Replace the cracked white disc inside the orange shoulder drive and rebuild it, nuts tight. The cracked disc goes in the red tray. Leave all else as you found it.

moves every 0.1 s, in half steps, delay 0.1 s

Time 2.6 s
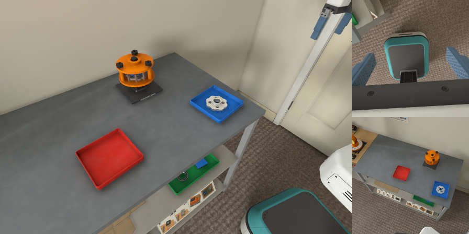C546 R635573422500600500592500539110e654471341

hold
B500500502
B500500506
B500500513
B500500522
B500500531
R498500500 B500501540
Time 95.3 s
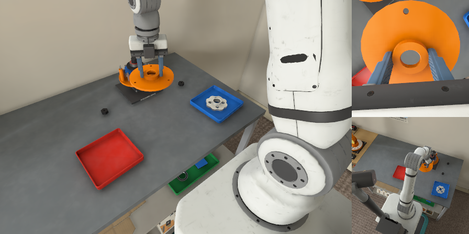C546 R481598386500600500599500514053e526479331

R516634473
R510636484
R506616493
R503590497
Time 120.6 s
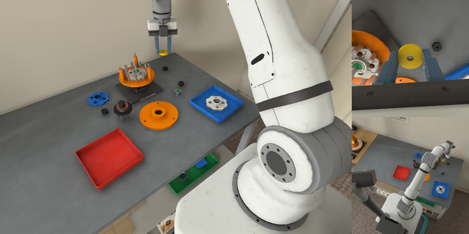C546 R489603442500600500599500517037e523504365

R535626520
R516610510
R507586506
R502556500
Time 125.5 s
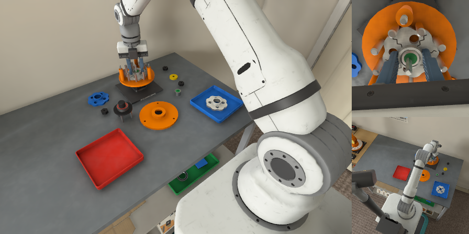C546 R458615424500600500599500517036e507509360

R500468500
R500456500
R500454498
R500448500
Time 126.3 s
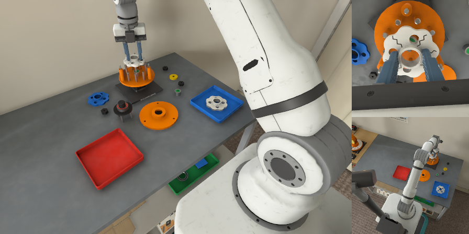C546 R458596424500600501599500517036e510501355

R492462435
R487476397
R484486374
R483494361
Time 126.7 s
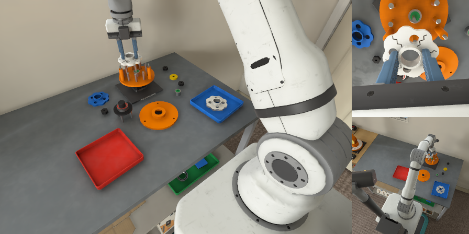C546 R456590409500600501599500517036e512494347

R482498357
R482502357
R482504357
R481508359
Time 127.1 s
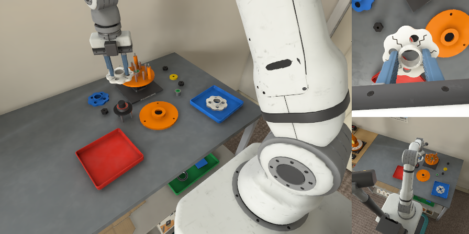C546 R453591378500600501599500517036e514482328

R481512359
R483518359
R483524361
R483538370
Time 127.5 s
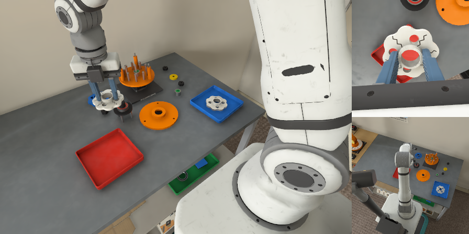C546 R449594349500600501599500517036e515478315

R484550386
R490566424
R494576460
R499576487
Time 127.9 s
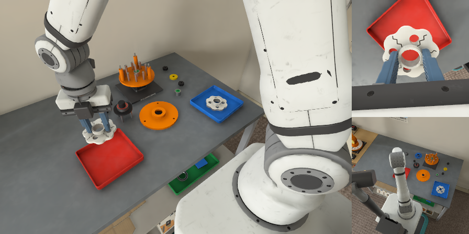C546 R447606333500600501598500517036e508480311

R499564496
R500538500
hold
hold
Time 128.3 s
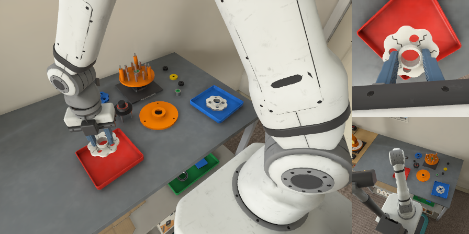C546 R447615332500600500598500517036e503484313

hold
R500518500
R500538500
R500554500
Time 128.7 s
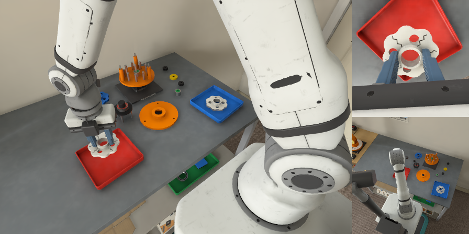C546 R447619332500600500598500517036e500485314

R500554500
R500552500
R500546500
R500536500
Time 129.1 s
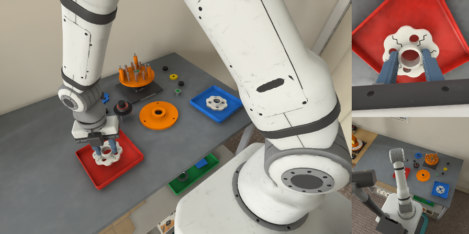C546 R447629332500600500598500517036e493491316

R500524500500500500510
R500512500
hold
hold
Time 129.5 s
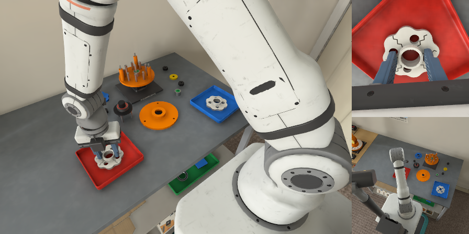C546 R447632332500600500598500517046e491493317

hold
hold
R502480498
R506462501
R521458515
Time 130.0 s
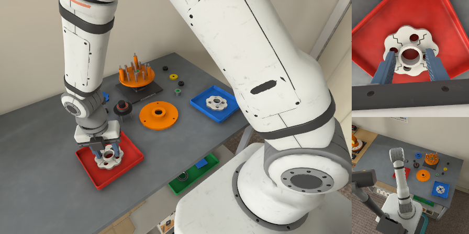C546 R447629332500600500598500517046e494491316

R546470532
R576480553
R602484567
R618490579
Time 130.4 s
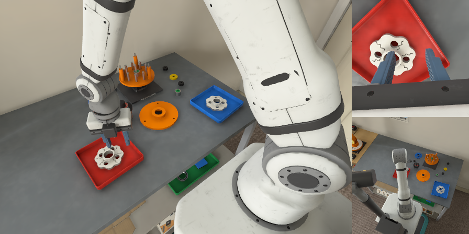C546 R458624340500600500598500517046e500487319

R624492582
R623494584
R625496582
R625498584
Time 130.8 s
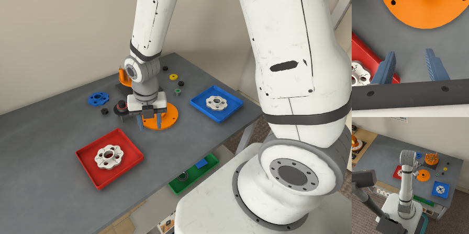C546 R485623358499600500599501517046e517481330

R625498584
R623498584
R623498584
R625500586
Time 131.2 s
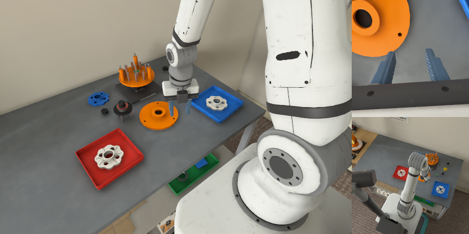C546 R510622375499600500599501517046e531481338

R625500586
R621500583
R612502577
R591504563
